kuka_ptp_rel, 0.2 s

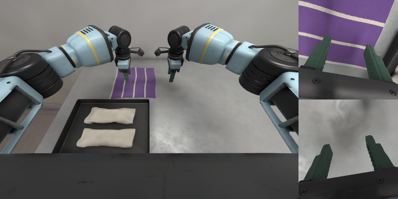R joints 114 15 -94 57 91 -85 -48, 635 -123 898, 0 0 -100, 100 0 0, 56. L joints 111 15 -87 58 85 -89 -47, 633 121 899, -1 1 -100, -100 0 1, 55. Torso joints 414. Base. Head 0 55. Camera 182 0 1310, 57 0 -82, 0 -100 0

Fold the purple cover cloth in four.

R: PTP_REL {A1 0.04, A2 0.14, A3 0.00, A4 0.31, A5 -0.02, A6 0.00, A7 0.17}
L: PTP_REL {A1 0.03, A2 0.12, A3 0.00, A4 0.29, A5 -0.01, A6 -0.02, A7 0.17}
SET_base({forward 15.7, left 30.7, turn_left -0.02})
